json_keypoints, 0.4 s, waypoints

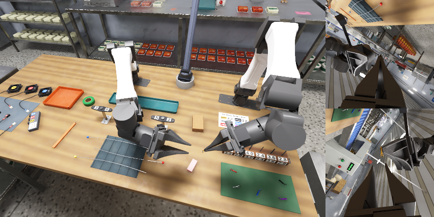R 501 125 171, 6 100 -4, -74 7 67, 22. L 483 187 168, 39 -80 -45, 75 56 -35, 2. Camera 761 161 619, -63 -25 -73, -34 94 -4
{"right": {"points": [494.0, 5.6, 176.6, 516.5, 123.8, 157.3, 485.3, 126.8, 185.3]}, "left": {"points": [435.5, 283.6, 221.6, 490.7, 193.4, 163.8, 474.4, 181.2, 171.3]}}

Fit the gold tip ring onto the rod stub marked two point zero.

{"right": {"points": [480.9, 43.2, 180.6, 509.6, 159.3, 157.2, 481.7, 164.8, 188.5]}, "left": {"points": [435.5, 283.4, 221.9, 490.0, 192.9, 164.2, 475.0, 181.7, 171.1]}}
